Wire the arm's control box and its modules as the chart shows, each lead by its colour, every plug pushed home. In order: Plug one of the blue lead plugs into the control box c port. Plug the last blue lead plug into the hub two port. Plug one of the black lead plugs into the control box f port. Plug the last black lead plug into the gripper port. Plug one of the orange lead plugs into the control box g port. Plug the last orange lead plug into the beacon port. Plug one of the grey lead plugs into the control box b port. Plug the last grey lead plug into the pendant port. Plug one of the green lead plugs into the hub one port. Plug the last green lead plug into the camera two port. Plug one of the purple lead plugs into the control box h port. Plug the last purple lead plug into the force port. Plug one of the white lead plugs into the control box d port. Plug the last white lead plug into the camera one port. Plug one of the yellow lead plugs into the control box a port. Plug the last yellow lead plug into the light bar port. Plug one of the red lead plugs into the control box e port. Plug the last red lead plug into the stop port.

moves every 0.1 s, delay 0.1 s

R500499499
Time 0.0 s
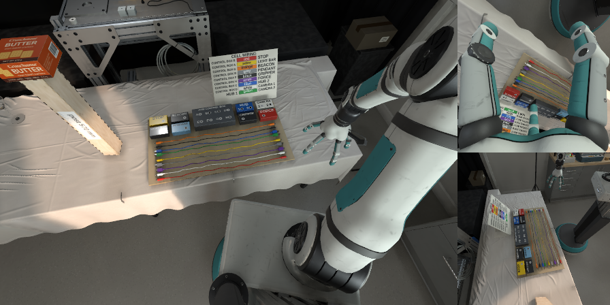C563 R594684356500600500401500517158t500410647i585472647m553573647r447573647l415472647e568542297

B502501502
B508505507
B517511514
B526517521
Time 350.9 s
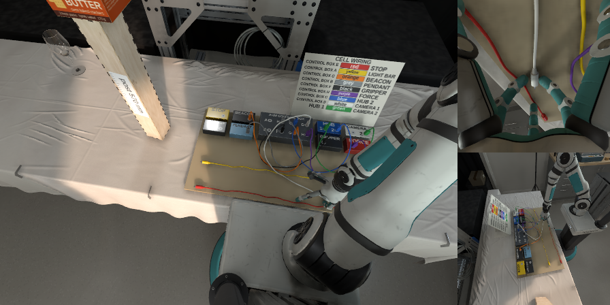C562 R597712307506600496600494508131t500382627i612463629m510514647r450569647l485493647e584549298

Rm504503503l494499503
Rm505504503l493498503
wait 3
Rm492489493l512506494
Rl513506492
hold
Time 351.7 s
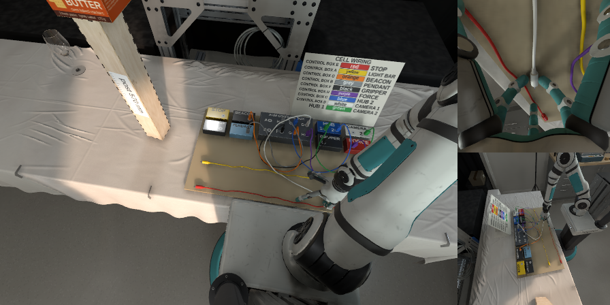C562 R597712307506600496600494508131t500382627i612463629m509513647r450569647l485493647e584549298

Rl508505495
hold
hold
hold
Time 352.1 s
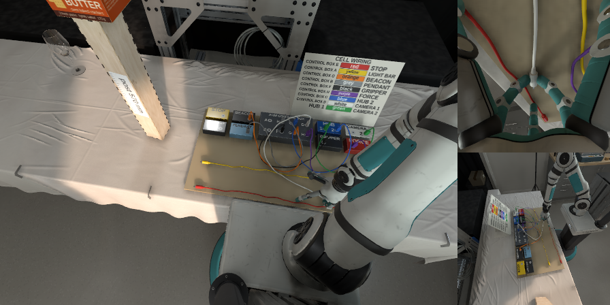C562 R597712307506600496600495508128t500382627i612463629m508510645r450569647l489494645e584549298

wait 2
R501495500
R501491500499500500500
R501487499498500501500
R500482499497500502500
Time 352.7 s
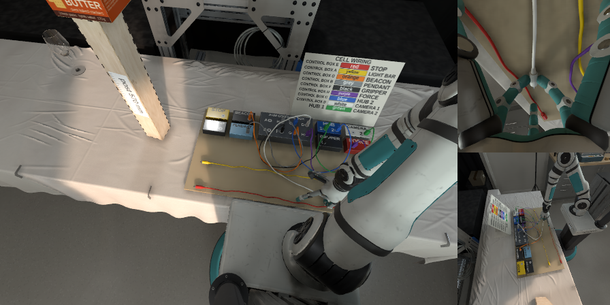C562 R597710307506600495600495508128t500382627i612463629m508509645r450569647l489494645e582547296

R500482500497501503500
R499489500
hold
hold
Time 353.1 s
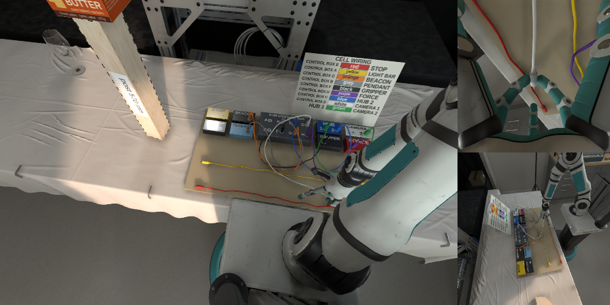C562 R597704307503600492600498508128t500382627i612463629m508509645r450569647l489494645e579543292

hold
hold
hold
hold
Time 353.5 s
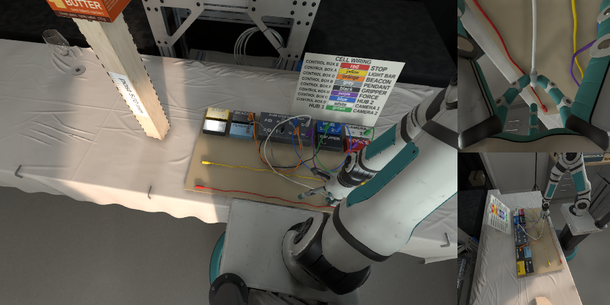C562 R597705307503600492600498507128t500382627i612463629m508509645r450569647l489494645e579543292

R500500500
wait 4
Rr504494501
Rr509487504
Rr509487503
Rr510487502
